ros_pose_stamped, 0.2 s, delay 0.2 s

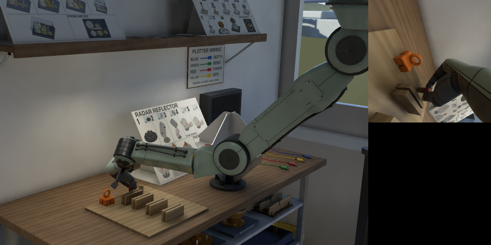R 528 -572 50, -50 -41 -76, 57 -82 7, 2, tips 19 40 148, 22 69 150, 8 53 80, -13 49 72. Base. Camera 745 990 651, -25 -94 -23, -97 25 2
pose: {position: {x: 0.5285, y: -0.5721, z: 0.0498}, orientation: {x: 0.899, y: 0.268, z: -0.319, w: 0.132}}
gripper: {position: 0.0016}
thumb: {thumb_x: 0.0190, thumb_y: 0.0401, thumb_z: 0.1485}
index: {index_x: 0.0218, index_y: 0.0686, index_z: 0.1498}
middle: {middle_x: 0.0084, middle_y: 0.0530, middle_z: 0.0801}
ring: {ring_x: -0.0134, ring_y: 0.0487, ring_z: 0.0719}
base: {forward: 0.0000, left: 0.0000, turn_left: 0.000}

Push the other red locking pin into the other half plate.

pose: {position: {x: 0.5280, y: -0.5717, z: 0.0737}, orientation: {x: 0.899, y: 0.268, z: -0.319, w: 0.132}}
gripper: {position: 0.0000}
thumb: {thumb_x: 0.0215, thumb_y: 0.0591, thumb_z: 0.1420}
index: {index_x: 0.0247, index_y: 0.0511, index_z: 0.1427}
middle: {middle_x: 0.0084, middle_y: 0.0541, middle_z: 0.0760}
ring: {ring_x: -0.0134, ring_y: 0.0497, ring_z: 0.0689}
